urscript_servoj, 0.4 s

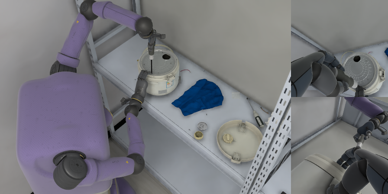R joints 57 -9 -87 80 -67 -39 111, 448 273 146, 60 73 -33, 19 26 95, 52, tips 16 6 106, 26 73 106, 7 73 106. L joints 148 34 -121 94 104 -107 114, 483 278 357, -7 -9 -99, -33 -94 10, 21, tips 17 -21 105, 26 -58 106, 7 -58 106. Torso joints 352. Camera 282 -862 1445, 8 61 -79, 98 -20 -6
servoj([0.9889, -0.1510, -1.5155, 1.3890, -1.1767, -0.6726, 1.9322]) # right
rq_move(94) # right
set_thumb([0.016, 0.006, 0.106]) # right
set_index([0.026, 0.073, 0.106]) # right
set_middle([0.007, 0.073, 0.106]) # right
servoj([2.5752, 0.5901, -2.1095, 1.6381, 1.8122, -1.8619, 1.9889]) # left
rq_move(189) # left
set_thumb([0.017, -0.021, 0.105]) # left
set_index([0.026, -0.058, 0.106]) # left
set_middle([0.007, -0.058, 0.106]) # left
set_torso([0.352])

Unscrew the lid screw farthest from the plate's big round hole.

servoj([0.9729, -0.1697, -1.5093, 1.3783, -1.1484, -0.7102, 1.8817]) # right
rq_move(140) # right
set_thumb([0.022, 0.035, 0.101]) # right
set_index([0.026, 0.055, 0.103]) # right
set_middle([0.007, 0.064, 0.106]) # right
servoj([2.5527, 0.7748, -2.0013, 1.7503, 1.6838, -1.5622, 1.2487]) # left
rq_move(235) # left
set_thumb([0.021, -0.057, 0.089]) # left
set_index([0.026, -0.034, 0.095]) # left
set_middle([0.007, -0.045, 0.102]) # left
